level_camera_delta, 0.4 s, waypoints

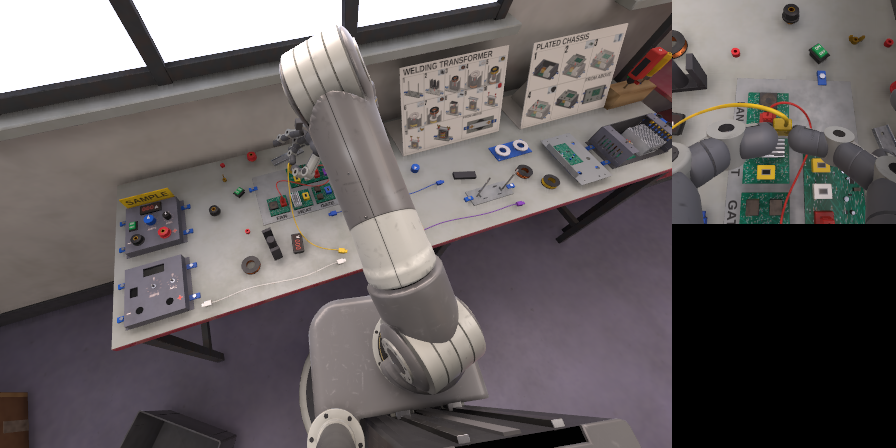R -132 689 595, -69 70 -19, -29 -2 96, 7, tips 0 -17 159, 30 93 177, 0 13 161, -30 93 177. Base. Camera 852, 0 87 50, 100 0 0

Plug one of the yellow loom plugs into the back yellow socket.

R502566563501501500493t500517488i500502499m500473481r500501499 B500500500
